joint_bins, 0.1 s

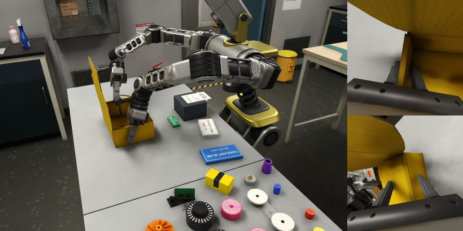R joints 96 46 -101 88 -57 47 31, 544 -112 92, 23 67 -71, 4 -74 -68, 62. L joints 111 17 -125 92 -99 67 73, 542 119 28, 41 23 -88, 0 -97 -26, 27. Torso joints 345. Base. Camera 659 970 623, -28 -81 -51, -94 34 -2

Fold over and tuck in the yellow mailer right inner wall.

136 124 120 133 114 127 143 134 128 128 128 128 128 128 128 61 128 128 128 128
